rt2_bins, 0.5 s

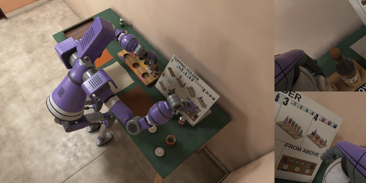R 436 -607 188, 0 0 -100, 92 -39 0, 96, tips 15 -12 123, 21 106 124, 4 106 125, -13 107 122. L 567 -124 85, 0 -1 -100, -100 5 0, 33, tips 15 -22 124, 24 -69 125, 7 -69 126, -10 -43 56. Base. Camera -140 -892 1367, 31 42 -85, 80 -60 -1

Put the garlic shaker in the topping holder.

0 128 128 128 128 128 128 0 128 128 128 128 128 128 128 128 128 128 128 128 128 128 122 128 128 128 208 128 128 128 128 128 128 128 128 128 128 128 128 128 128 128
